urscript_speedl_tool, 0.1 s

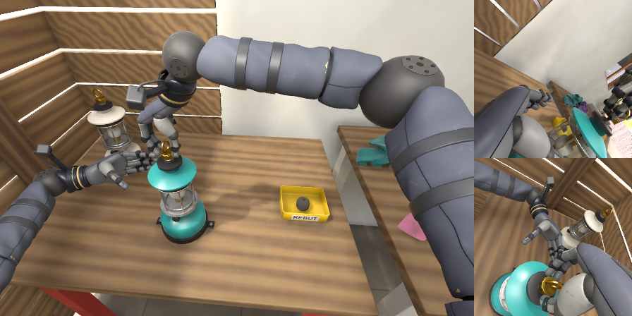R -159 319 395, 10 99 -5, -89 11 45, 29, tips 14 23 124, 24 67 125, 6 68 125, -10 43 56, -22 41 51. L -256 414 429, 94 0 -33, -33 0 -94, 96, tips 15 13 123, 21 -106 124, 4 -106 126, -13 -107 121, -27 -102 103. Base. Head -9 41. Camera 1367, 0 66 76, 100 0 0

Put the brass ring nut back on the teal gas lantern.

speedl(in_tool([0.000, -0.001, -0.016, 0.64, 0.02, 0.00]), a=5) # right
rq_move(142) # right
set_thumb([0.000, 0.000, 0.000]) # right
set_index([0.000, 0.013, 0.000]) # right
set_middle([0.000, 0.000, 0.000]) # right
set_ring([0.000, 0.010, 0.000]) # right
set_little([0.010, -0.010, 0.040]) # right
speedl(in_tool([0.000, 0.000, 0.000, 0.00, 0.00, 0.00]), a=5) # left
rq_move(1) # left
set_thumb([0.000, 0.000, 0.000]) # left
set_index([0.000, 0.000, 0.000]) # left
set_middle([0.000, 0.000, 0.000]) # left
set_ring([0.000, 0.000, 0.000]) # left
set_little([0.000, 0.000, 0.000]) # left
set_base([0.000, 0.000, 0.00])
set_head([0.00, 0.00])
